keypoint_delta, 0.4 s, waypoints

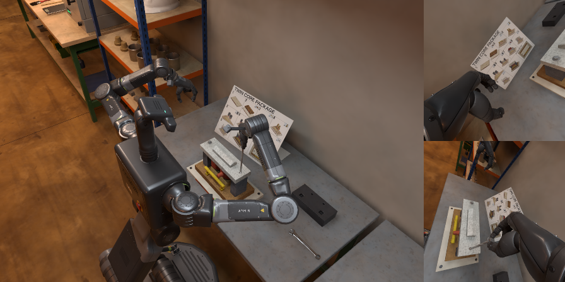R 126 969 998, -2 100 1, -10 -1 99, 2, tips 15 33 124, 16 56 125, 7 45 63, -10 43 56, -22 42 51. L -132 1019 1377, 0 100 0, -96 0 -28, 47, tips 15 -16 125, 24 -78 126, 6 -77 126, -10 -40 66, -21 -39 60. Base. Camera 2185, 0 69 72, 100 0 0

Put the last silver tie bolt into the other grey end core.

R500508500500500504501500495t501513496i502489496m500500500r500500500l500500501 L500500500504500501496500498t500500500i500500500m500500500r500500500l500500500 B500500500
